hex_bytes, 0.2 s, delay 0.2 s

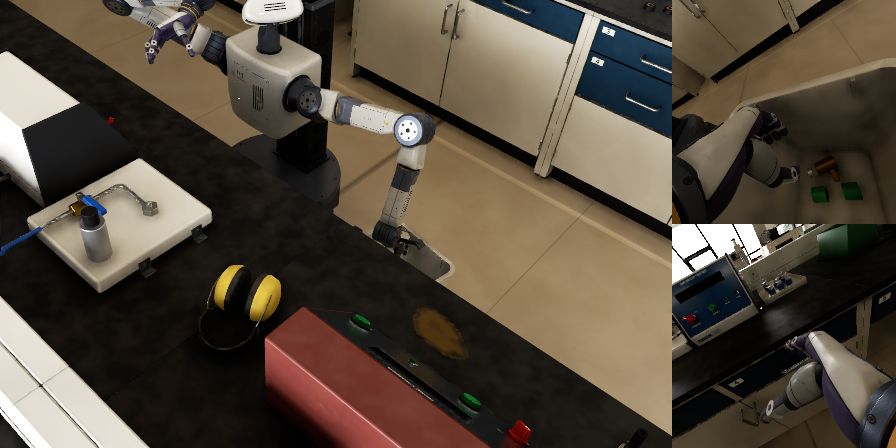R -412 1081 1781, 18 52 -84, -98 3 -19, 96, tips 15 -12 123, 21 106 124, 4 106 125, -13 107 122, -28 104 102. L 306 1669 1571, 6 100 -3, -40 -1 -92, 52, tips 15 -13 125, 21 -80 126, 4 -81 126, -12 -81 121, -28 -83 109. Camera 1939, 4 70 72, 100 -6 0

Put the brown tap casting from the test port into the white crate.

80080080080080080000080080080080080080080080080080080080080080080082B7FE5C380080080073F800800800800800800800800800800800800800800800
